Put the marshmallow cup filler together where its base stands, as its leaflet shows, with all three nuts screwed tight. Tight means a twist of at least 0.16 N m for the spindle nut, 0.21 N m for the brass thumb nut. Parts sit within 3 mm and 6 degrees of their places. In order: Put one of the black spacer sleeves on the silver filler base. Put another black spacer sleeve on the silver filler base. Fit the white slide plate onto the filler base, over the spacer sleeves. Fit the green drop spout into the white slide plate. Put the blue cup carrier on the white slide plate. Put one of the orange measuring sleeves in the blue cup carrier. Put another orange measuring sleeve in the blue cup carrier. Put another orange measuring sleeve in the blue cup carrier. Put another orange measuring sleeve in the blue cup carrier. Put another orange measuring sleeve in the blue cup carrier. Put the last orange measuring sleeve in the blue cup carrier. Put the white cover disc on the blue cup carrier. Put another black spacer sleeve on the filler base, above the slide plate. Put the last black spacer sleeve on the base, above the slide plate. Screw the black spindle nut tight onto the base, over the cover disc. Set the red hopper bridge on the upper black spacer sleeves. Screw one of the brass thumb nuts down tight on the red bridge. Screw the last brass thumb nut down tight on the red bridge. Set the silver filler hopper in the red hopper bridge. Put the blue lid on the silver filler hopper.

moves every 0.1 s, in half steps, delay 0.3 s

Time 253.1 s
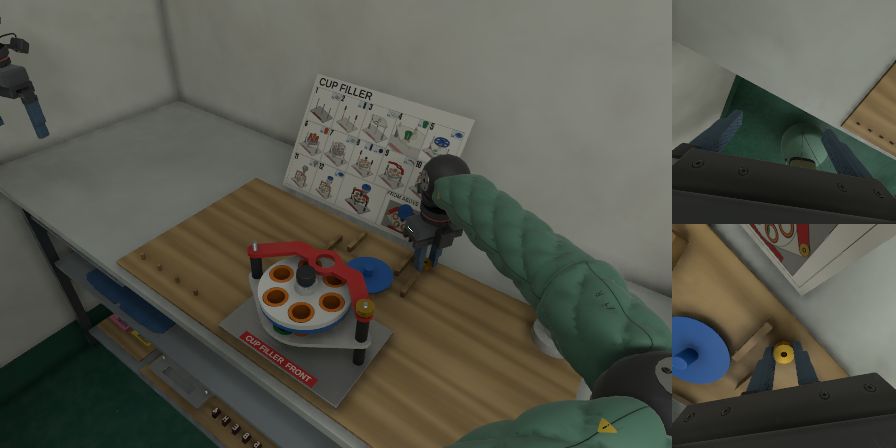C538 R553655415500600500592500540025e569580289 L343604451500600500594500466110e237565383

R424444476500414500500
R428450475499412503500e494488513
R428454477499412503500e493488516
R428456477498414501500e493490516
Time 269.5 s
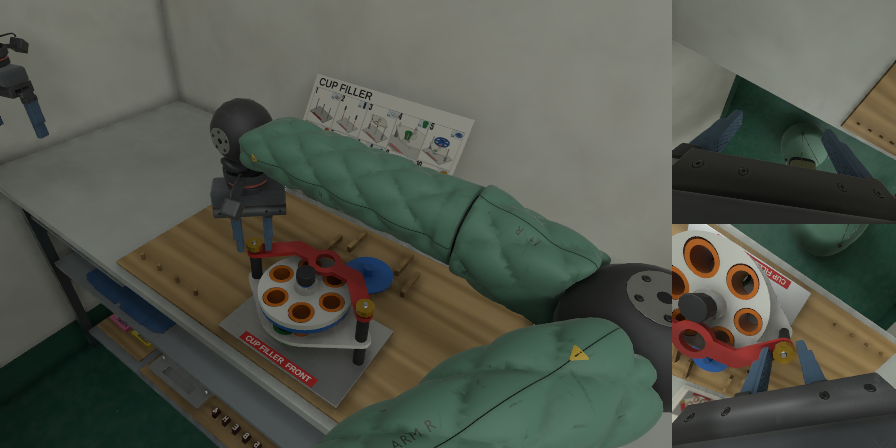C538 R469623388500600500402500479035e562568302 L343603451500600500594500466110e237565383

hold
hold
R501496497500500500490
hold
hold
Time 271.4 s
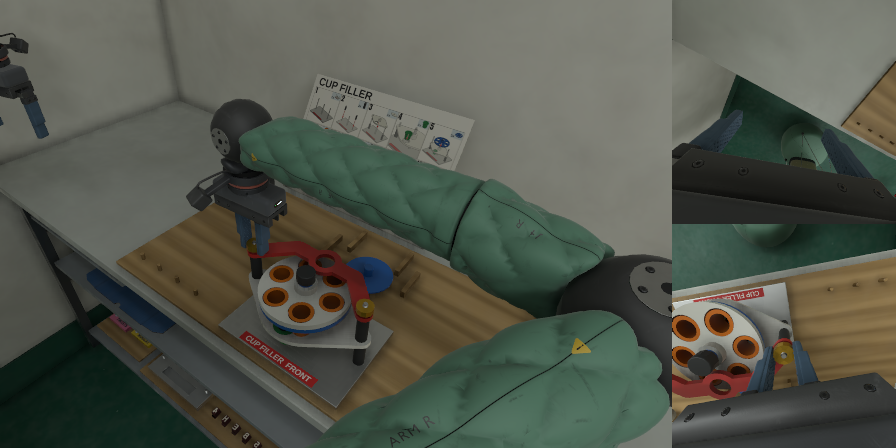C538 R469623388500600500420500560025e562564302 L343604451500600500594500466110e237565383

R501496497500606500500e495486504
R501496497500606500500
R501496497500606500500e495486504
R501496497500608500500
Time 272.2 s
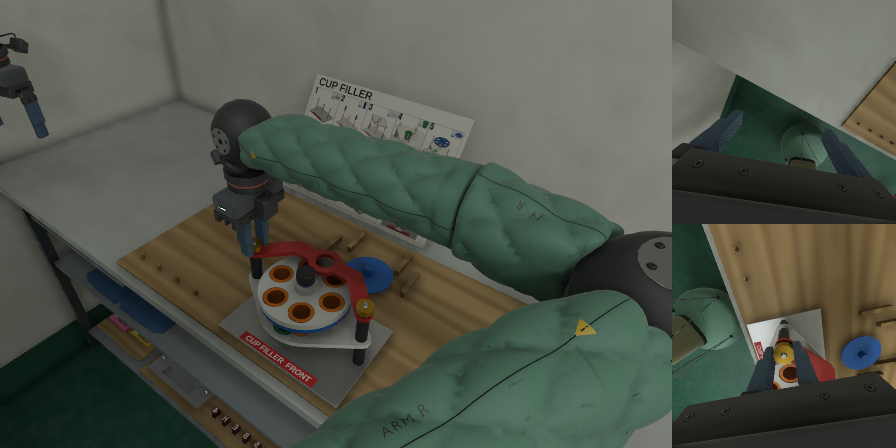C538 R469623388500600500557500582025e560558301 L343604451500600500594500466110e237565383

R501496497500612500500
R501496497500612500500e491480506
R501496497500612500500
R501496497500612500500e490480506
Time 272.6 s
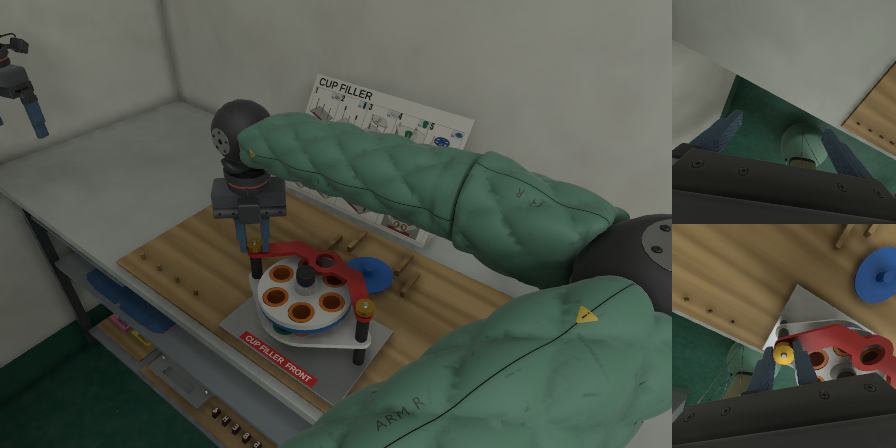C538 R469623388500600500600500501025e559553300 L343604451500600500594500466110e237565383

R501496497500612500500
R501496497500612500500
R501496497500612500500e490478506
R501496497500610500500
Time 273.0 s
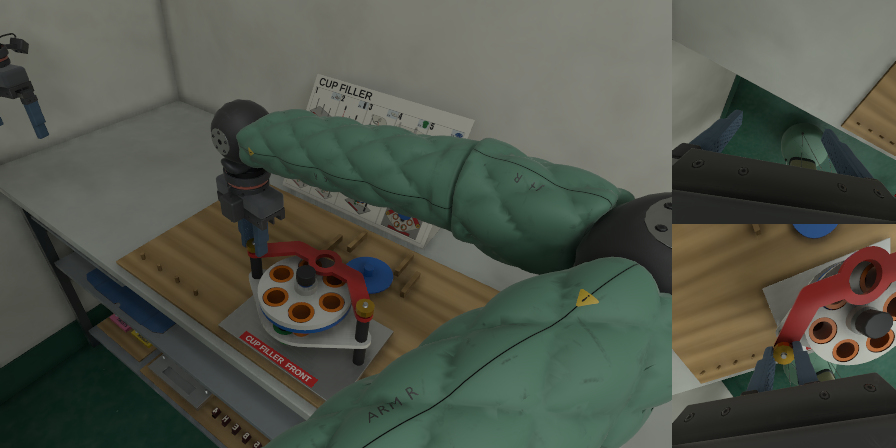C538 R469623388500600500567500425025e558548300 L343604451500600500594500466110e237566383

R501496497500600500500e488478507
R501496497500580500500
R501496497500552500510
hold
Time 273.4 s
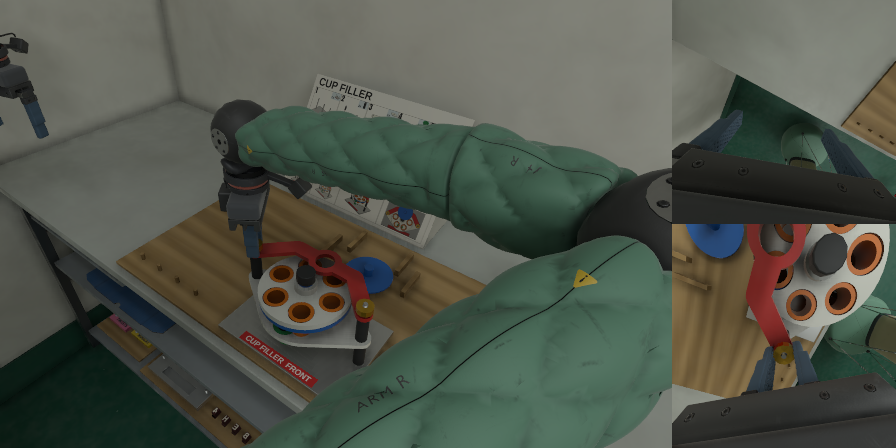C538 R469623388500600500490500401025e556543299 L343604451500600500594500466110e237565383

R501496497500488500500
R501496497500460500500
R501498497500432500500e503518512
R501498497500406500500
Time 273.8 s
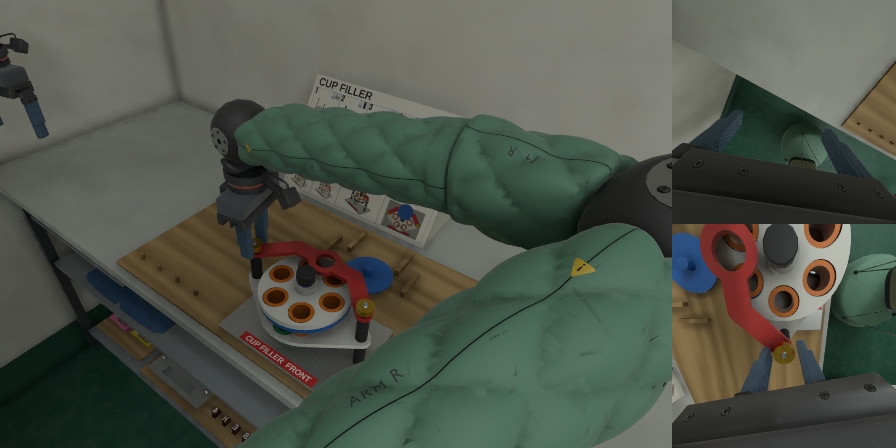C538 R469623388500600500461500408035e555540299 L343604451500600500594500466110e237565383

R501498497500392500500e507528512
R501498497500388500500
R501498497500390500500e506526510
R500498496500386500500
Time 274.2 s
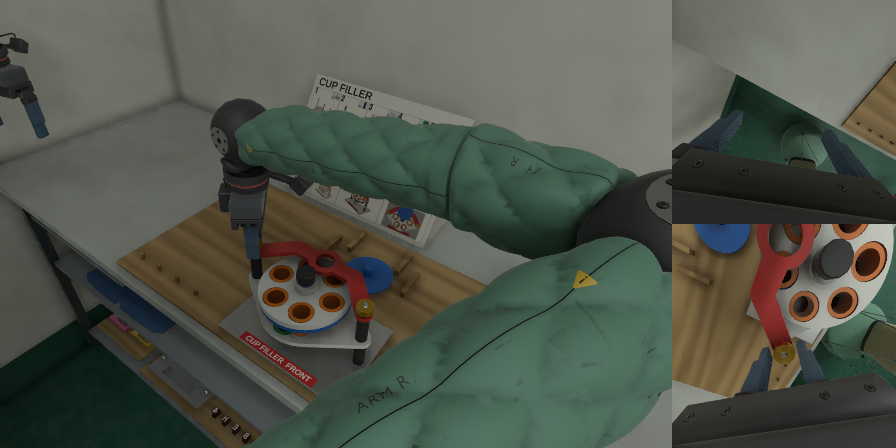C538 R469623388500600500517500401035e556544299 L343604451500600500594500466110e237565383

R501496497501388502500
R503498497500386500500e504528511
R501498497500386500500
R499498498500388500500e503522512
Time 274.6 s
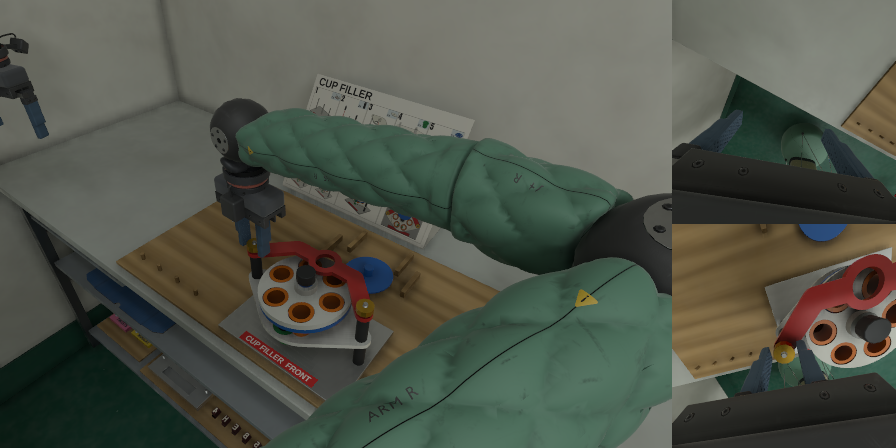C538 R469623388500600500585500447035e558549300 L343604451500600500594500466110e237565383

R501498497501390502500
R501498497501388502500e502522510
R501498497500386500500
R501498497500390500500
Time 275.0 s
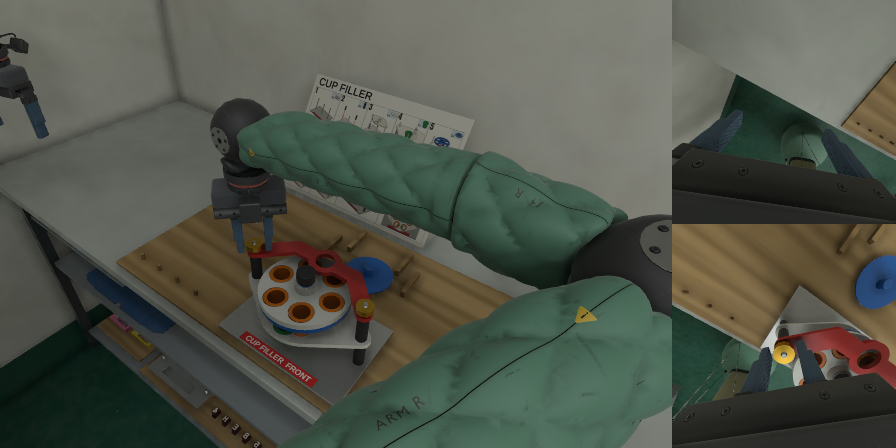C538 R469623388500600500596500528035e559554300 L343604451500600500594500466110e237565383

R501498497500394500500e502522510
R501498497500394500500
R501496497500392500500e500518511
R501498497500396500500
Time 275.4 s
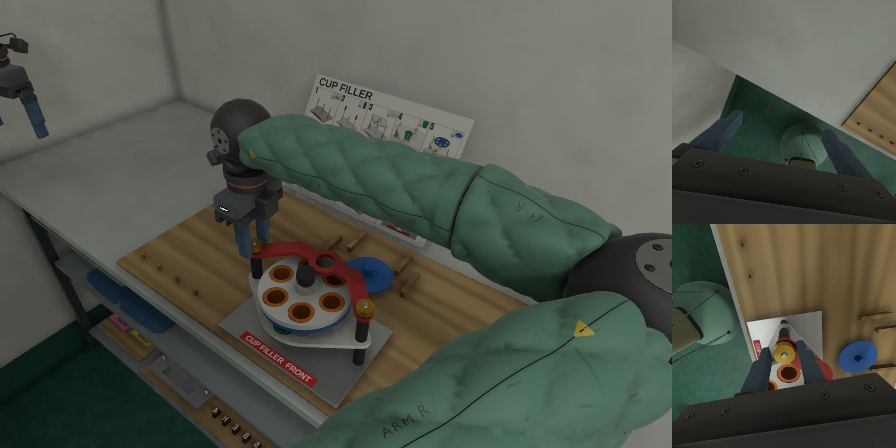C538 R469623388500600499544501590035e560558301 L343604451500600500594500466110e237565383

R501498497500392500500e501518508
R501498497500394500500
R501498497500394500500e501518508
R501498497500396500500
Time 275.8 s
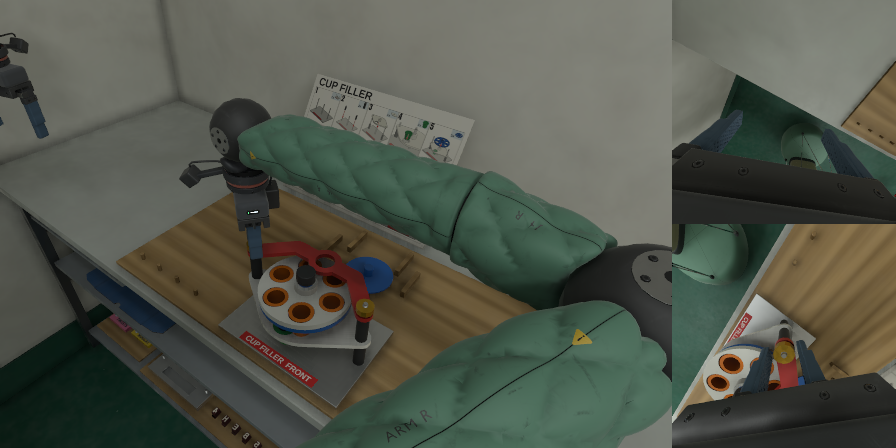C538 R469623388501600500465500594035e561562302 L343604451500600500594500466110e237565383

R501496497500392500500
R501498497500394500500e499518509
R501498497500398500500
R501498497500410500500
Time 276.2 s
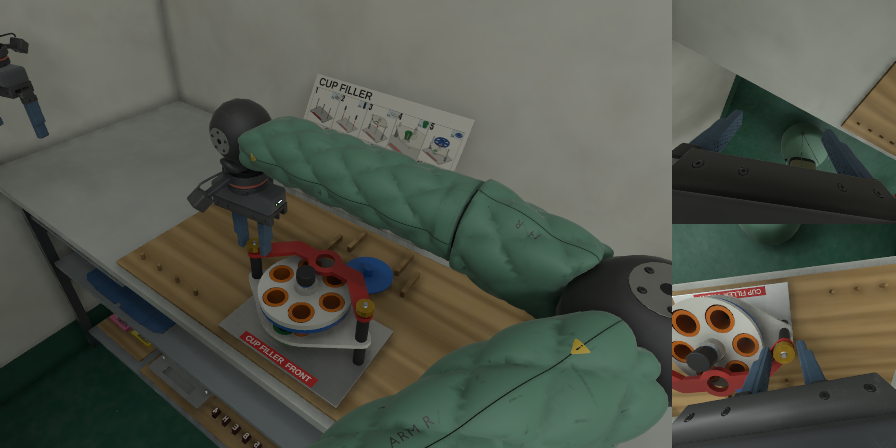C538 R469623388501600500408501539035e562565302 L343604451500600500594500466110e237565383

R501498497500430500484e497512510
R501498497500460500500
R501496497500490500500
R501498497
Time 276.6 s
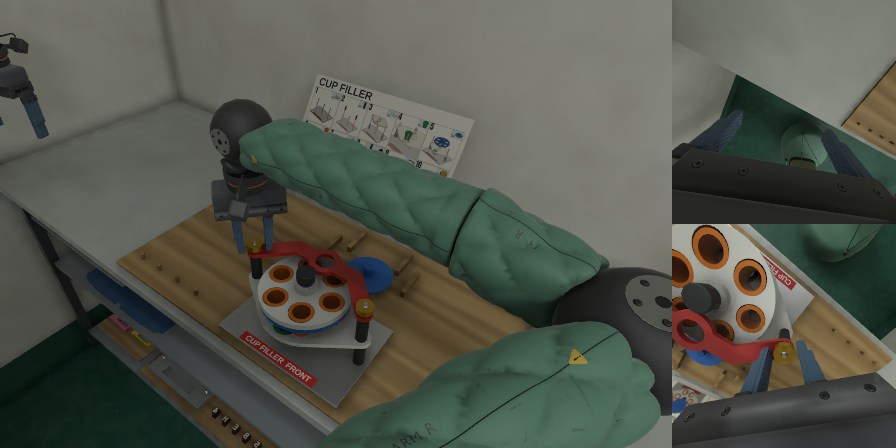C538 R469623388500600500403500476035e562568302 L343604451500600500594500466110e237566383

hold
hold
R501498497500502500490
hold
hold
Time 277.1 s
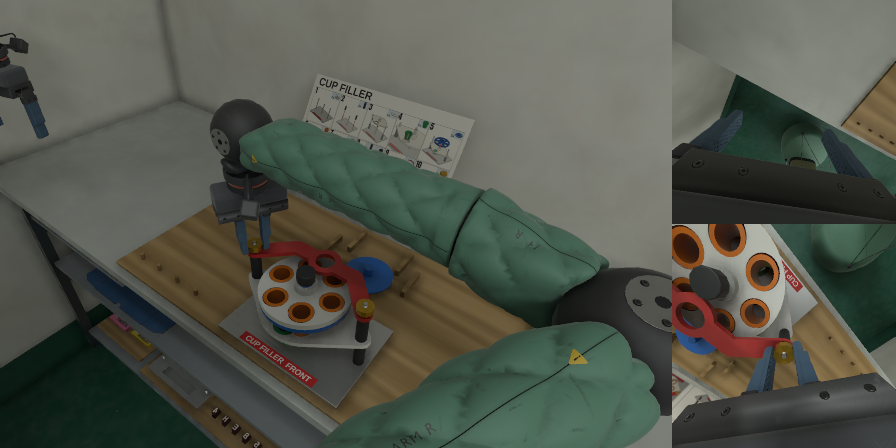C538 R469623388500600500409500459025e562568302 L343604451500600500594500466110e237566383

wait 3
R501500497
hold
hold
R501500497500526500500
R501500497500554500500
R501500497500580500500e496492506
R501500497500598500500
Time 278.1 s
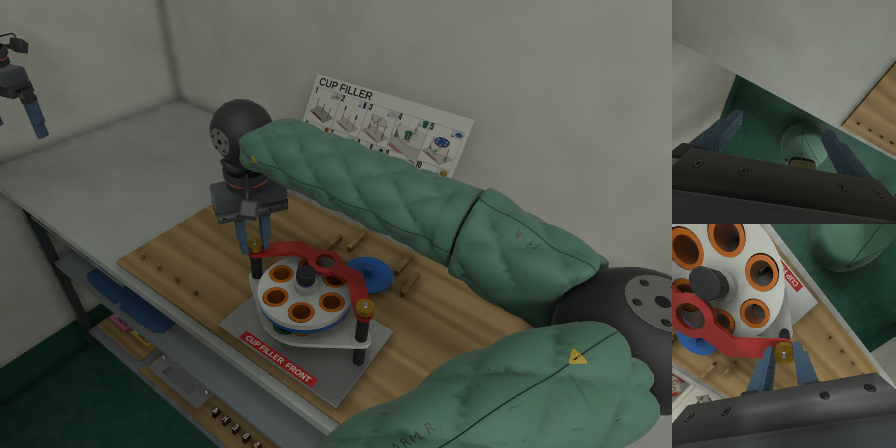C538 R469623388500600500408501460025e562568302 L343604451500600500594500466110e237565383

R501500497500606500500e496490506
R501500497500606500500
R501500497500608500500e497486503
R501500497500608500500
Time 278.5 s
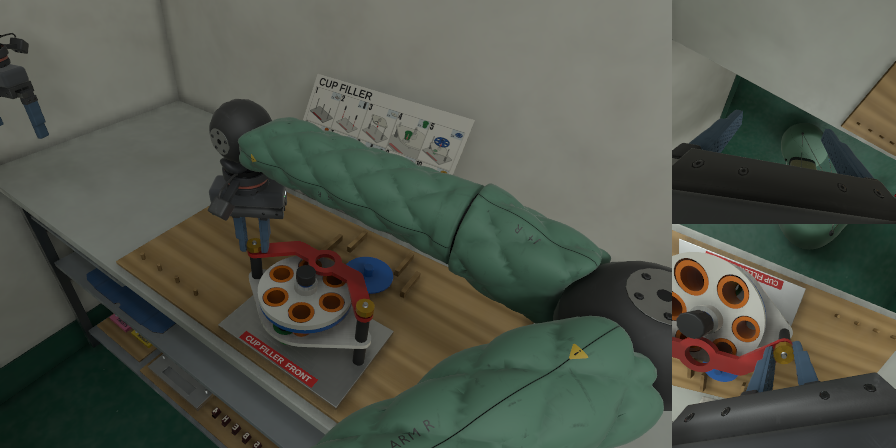C538 R469623388501600500400501505025e562566302 L343604451500600500594500466110e237566383

R501500497500608500500
R501500497500606500500e497490503
R503500497500606500500
R503500497500604500500e495488504
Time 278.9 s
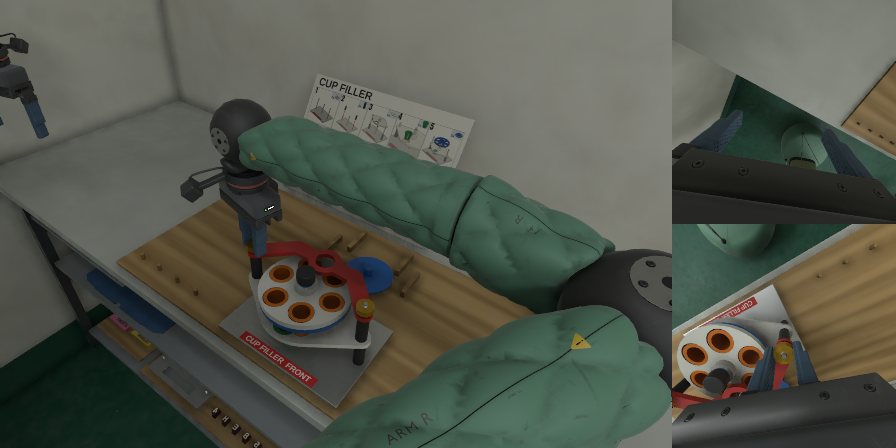C538 R469623388500600500435501576025e561563302 L343604451500600500594500466110e237565383

R503500497500608500500
R501500497500610500500e495486504
R501500497500612500500
R501500497500612500500e490484508
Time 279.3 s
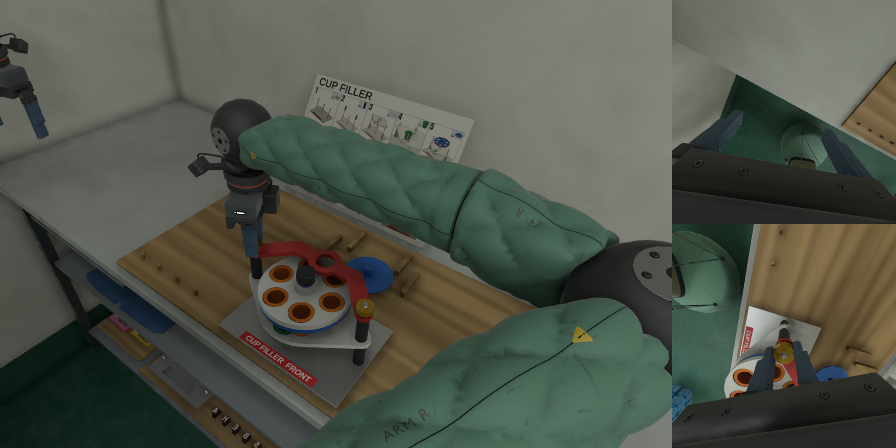C538 R469623388500600499509501600025e561560301 L343604451500600500594500466110e237565383

R501500497500610500500
R503500497499610498500
R503500497499610498500e492484507
R501500497500614500500
